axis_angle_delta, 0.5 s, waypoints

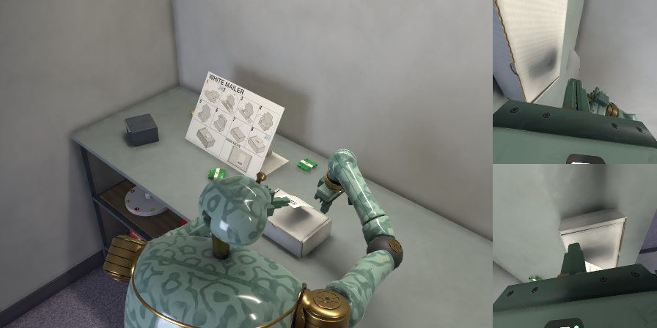R 627 -124 956, 10 19 -98, -92 39 -2, 0. L 586 -3 982, 76 -57 -31, 29 -14 95, 0. Base. Camera -611 -344 2053, 75 29 -60, 36 -93 -1

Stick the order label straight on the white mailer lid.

right position: 0.0 0.1 0.0; rotation: -0.77 0.54 0.35 0.3; gripper: 0.0
left position: -0.1 -0.4 0.0; rotation: 0.04 -0.02 1.00 2.7; gripper: 0.0
base: 0.0 0.0 0.0
